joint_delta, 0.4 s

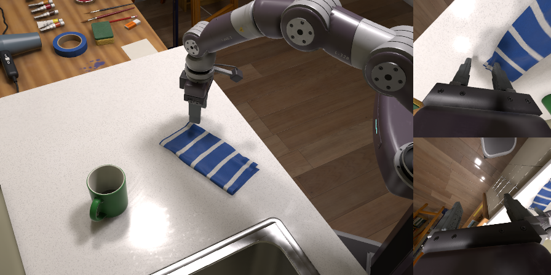R joints 12 0 -1 128 0 53 -12, 327 -244 279, 0 0 -100, 0 100 0, 94. L joints -17 58 16 57 0 50 19, 563 30 45, 0 0 -100, -2 100 0, 48. Torso joints 807. Camera 352 793 857, 15 -64 -76, -96 -29 5

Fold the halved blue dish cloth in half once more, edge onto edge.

R500501500500500500500500 L543304596708504395716510
